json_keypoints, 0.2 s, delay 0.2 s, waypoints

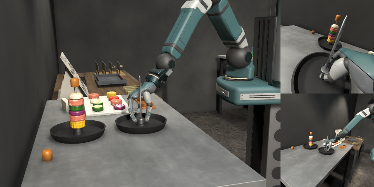R 527 374 879, -4 42 -91, 99 11 0, 14, tips 15 26 125, 15 65 125, 7 44 70. Base. Camera 536 1433 1200, -1 -98 -21, -100 2 -3
{"arm": {"points": [532.2, 323.6, 987.6, 509.9, 372.4, 878.9, 543.7, 376.1, 878.9], "thumb": [14.5, 25.8, 125.0], "index": [15.2, 65.4, 125.3], "middle": [6.8, 44.3, 70.2]}, "base": [0.0, 0.0, 0.000]}

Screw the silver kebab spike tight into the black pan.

{"arm": {"points": [532.1, 323.6, 988.0, 512.5, 372.5, 879.2, 541.0, 375.5, 879.3], "thumb": [-1.3, 30.6, 125.0], "index": [31.1, 61.2, 125.4], "middle": [6.8, 44.2, 70.2]}}
